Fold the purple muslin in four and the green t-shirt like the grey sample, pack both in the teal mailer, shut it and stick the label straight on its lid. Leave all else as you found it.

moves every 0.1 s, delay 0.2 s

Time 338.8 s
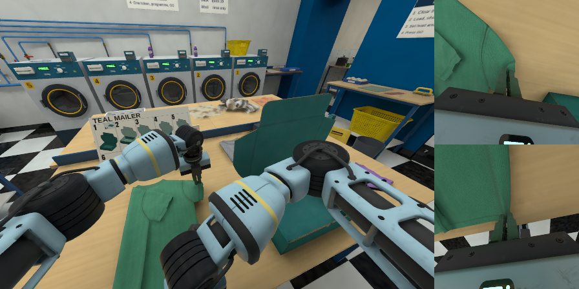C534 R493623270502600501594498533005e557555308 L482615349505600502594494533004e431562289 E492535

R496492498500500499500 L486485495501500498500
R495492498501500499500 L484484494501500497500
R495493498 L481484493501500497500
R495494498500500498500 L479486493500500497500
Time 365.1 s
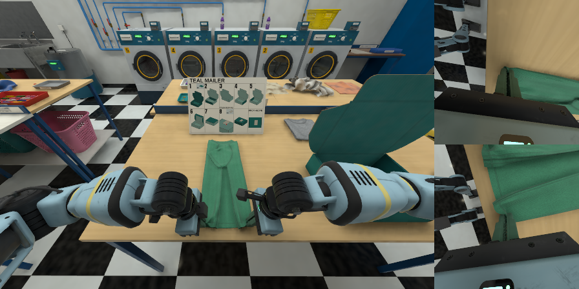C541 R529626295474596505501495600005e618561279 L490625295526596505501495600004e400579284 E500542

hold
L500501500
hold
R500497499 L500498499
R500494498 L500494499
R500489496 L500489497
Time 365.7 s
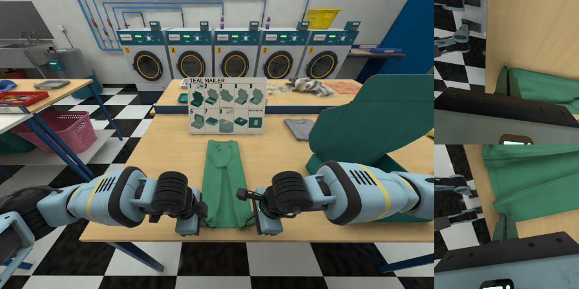C541 R529626295474596505501495600003e618561279 L490625295526596505501495600003e400579284 E500542

R500486495 L500486494
R500490496 L501490496
hold
L500500500
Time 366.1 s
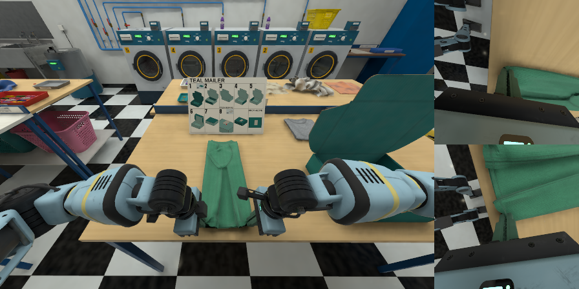C541 R529621294474596506501494600003e619559279 L490621293526596505501495600003e400578285 E500542

hold
hold
hold
hold
R501500495 L500500495
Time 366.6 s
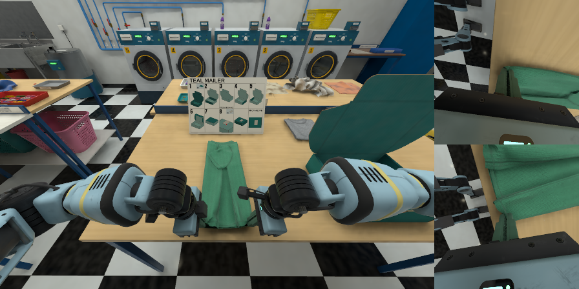C541 R529621293474596506501495600003e619559279 L490620293526596505502495600003e400578285 E500542

R501500489 L499500490
R501500486 L499500487
R501500487 L500500486
R501500487 L500500486
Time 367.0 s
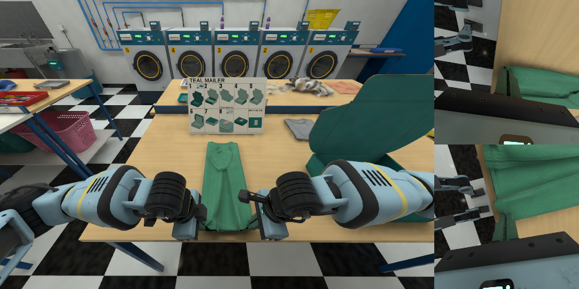C541 R529621290474596506501494600003e619559279 L490620290526596505501495600003e400578284 E500542

R501500487499501499500 L499500487
R500500486 L499500487
R500500486 L499500486
R501500488 L499500487500499500500
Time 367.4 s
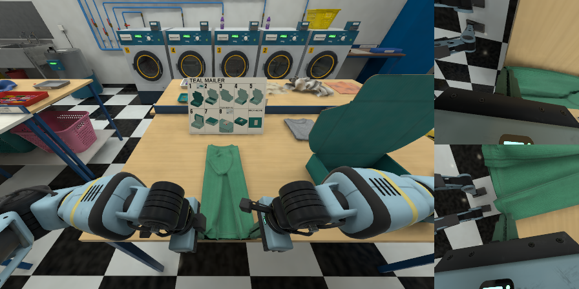C541 R529621284474597505502495600003e620561278 L490620284526596505501495600003e400579283 E500542

R501500489e501499500 L500500489
R500500492 L500500492e500499501
R500499495 L500500496
R500497499 L500496499
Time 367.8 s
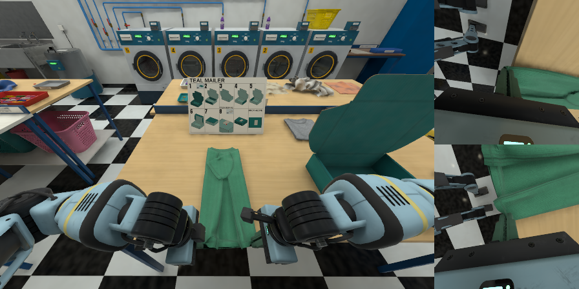C541 R529621279474597505502495600003e620561277 L490620279526596505501495600003e400580283 E500542

R501493501 L500492501
R500487503501500500500 L500487503501500500500
R500482504 L500482504
R500478506 L500478506
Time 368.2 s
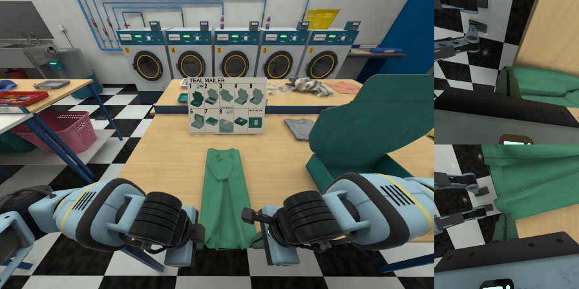C541 R530618279474597505502495600003e620560278 L490618279526596505501495600003e400579284 E500542

R500475507 L500475508
R500476508501500500500 L500476508501500500500
R500476508 L500476508
R500476510e500482502 L500476510500500500500
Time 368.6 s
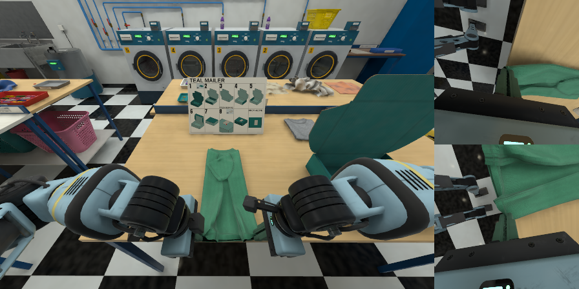C541 R529609282474596506502494600003e620555278 L490608282526596506501494600003e401574287 E500542

R500476512499500499500 L500477512
R500477514 L500477514499500500500
R500478515499500500500 L500477515
R500479516 L500479516
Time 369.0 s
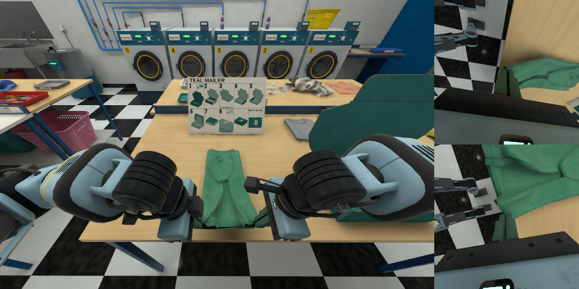C541 R530598286475597506502494600003e620548279 L490598286526596506501493600003e402568289 E500542

R500481516 L500482516
R500485515499500500500 L500485515499500500500
R500487514 L500487514
R500489514499500500500 L500489514499500500500
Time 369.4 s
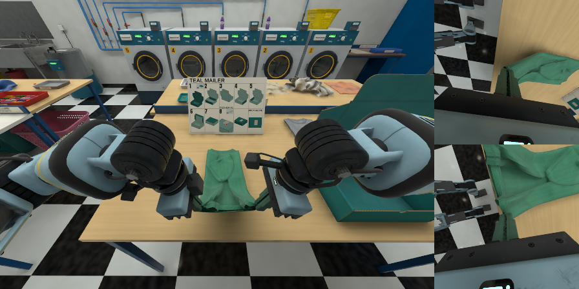C541 R530590293474597505502495600003e619543280 L490589293526596505501494600003e403563291 E500542

R500490513 L500490514
R500491513499500500500 L500491513499500500500
R500492513 L500492512499500500500
R500493511499500500500 L500493511499500500500
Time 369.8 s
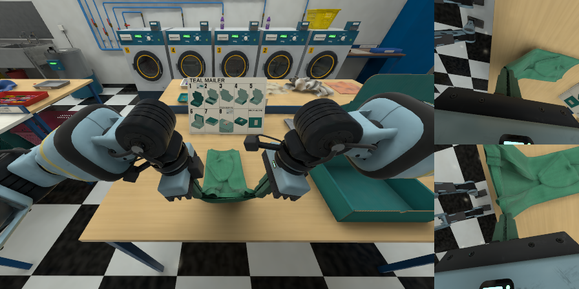C541 R530585299474597504502497600003e618541281 L490584299526596504501496600003e404560292 E500542

R500494510499500500500e496493502 L500494510
R500495510 L500495510499500500500
R500496510499500500500 L500496510
R500497509 L500497509
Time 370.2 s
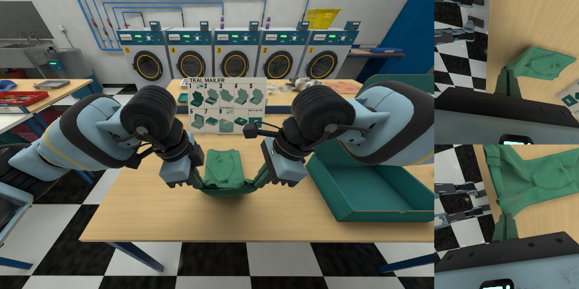C541 R530582304474597502501498600003e617540282 L490581304526596502501497600003e405558293 E500542

R500497508 L500497508499500501500
R500497507 L500497507
R500498507499500500500 L500498507
R500498507 L500499507
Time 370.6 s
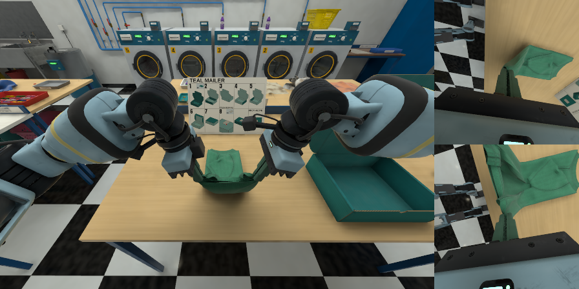C541 R530580308474597501501499600003e615539283 L490580308526597501501499600003e406556294 E500542

R500499506 L500499506
R500499504 L500499504499500500500
hold
hold
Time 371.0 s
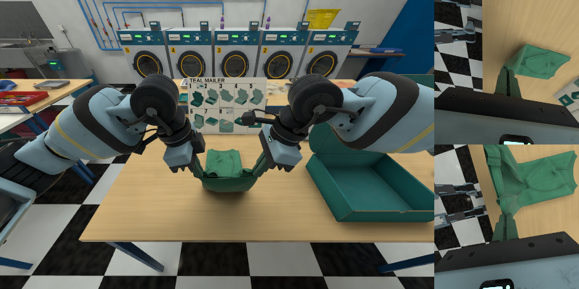C541 R530580310474597500501500600003e615539284 L490579311526597500501500600003e407556294 E500542

hold
B505500500
B517500500
B533500500
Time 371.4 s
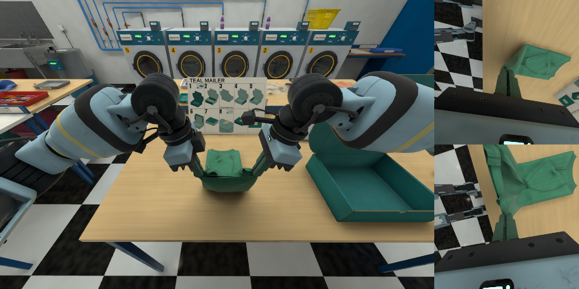C541 R530580311474597500501500600003e615539284 L490579311526597500501500600003e407556295 E500542

B544500499
B546500499
B537500500
B522500500
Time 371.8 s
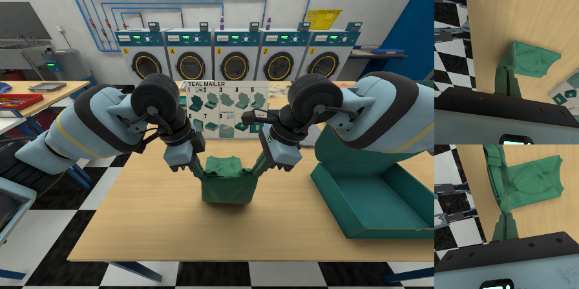C541 R530580310474597500501500600003e615539282 L490580310526597499501500600003e407556293 E500542

hold
hold
hold
hold
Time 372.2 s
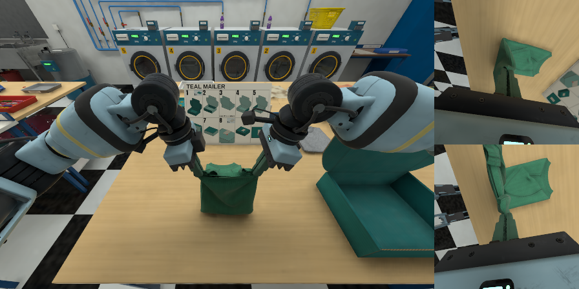C541 R530580311474597500501500600003e615539284 L490579311526597500501500600003e407556295 E500542

hold
hold
hold
hold
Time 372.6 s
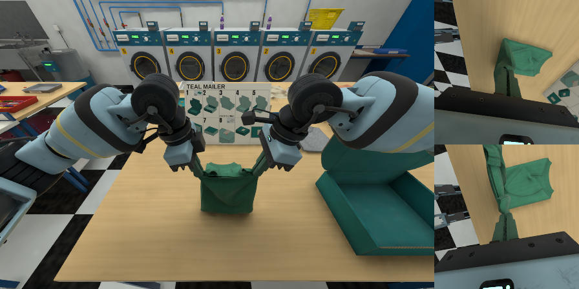C541 R530580311474597500501500600003e615539283 L490579311526597500501500600003e407556294 E500542

hold
hold
R500501504 L500501504
R500501507499500500500 L500501507499500500500
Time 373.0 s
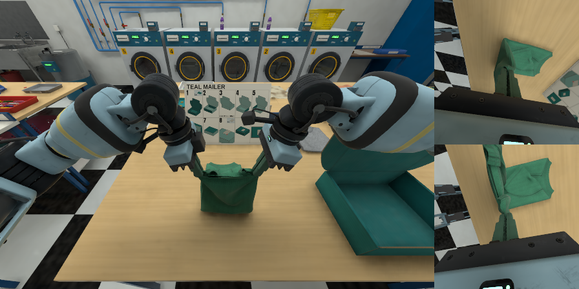C541 R530580311474597500501500600003e615539284 L490579311526597500501500600003e407556294 E500542

R500502509 L500502510
R500502510 L500503511
R500503511499500500500 L501503511499500500500
R500504512 L501503511
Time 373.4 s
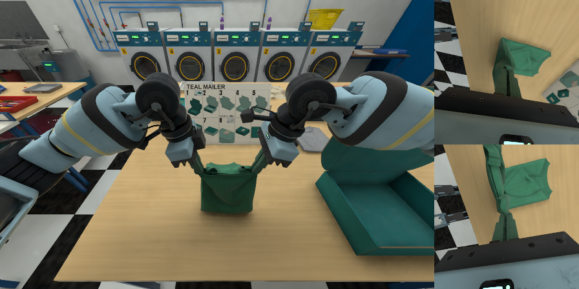C541 R530580314474597499501501600003e614539284 L490580314526597499501501600003e408556295 E500542

R500505513499500500500 L500504513499500500500
R500505514499500500500 L500505515499500500500
R500506516499500500500 L500507516499500500500
R500507517498500500500 L500508516499500500500
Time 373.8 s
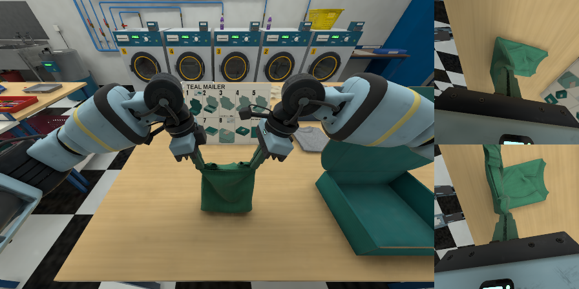C541 R530583320474597497501503600003e611541286 L490582320526597497501503600003e410557296 E500542

R500508518498500500500 L500508517498499500500
R500510518498500500500 L500509519498499500500
R500513519498500500500 L500512520498500500500
R500515520498500500500 L500515520498500500500
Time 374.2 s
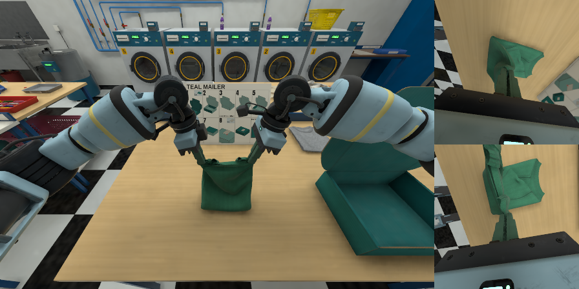C541 R530585326474596495501506600003e608542288 L490585327526596494501506600003e412557296 E500542

R500517520498500500500 L500517520497500500500
R500518519497500500500 L500519519497500500500
R500519519497501500500 L500520518498500500500
R500520517498501500500 L500520517498500500500
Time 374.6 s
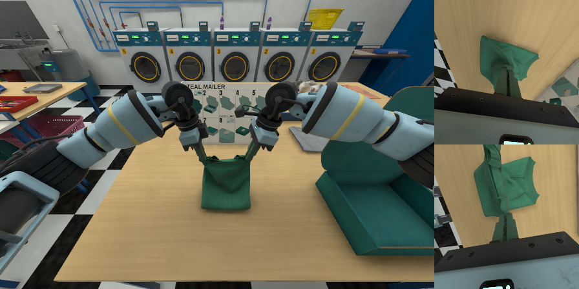C541 R530592335474596491501509600003e604546291 L491592335526596490501510600003e416559297 E500542

R500520516498500500500 L500520515498500500500
R500520514498500500500 L500520513498500500500
R499520512498500500500 L500520512498500500500
R500519511498500500500 L500519511498500500500
